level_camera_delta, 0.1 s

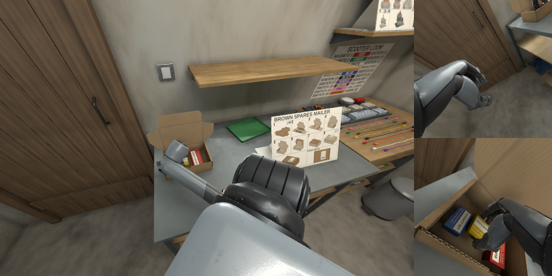R -130 595 471, 15 99 5, -27 0 96, 50, tips 17 12 123, 26 79 125, 6 79 125, -14 43 56. L -499 476 -121, -5 99 16, 33 17 -93, 30, tips 17 -23 124, 26 -70 124, 6 -70 125, -13 -40 66. Base. Head -59 42. Camera 1433, 0 67 74, 100 0 0

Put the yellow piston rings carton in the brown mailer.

R500514500500500500485t500505500i500498500m500498500r500500500 L500500500500500500501t500501500i500501500m500500500r500500500 B500500500
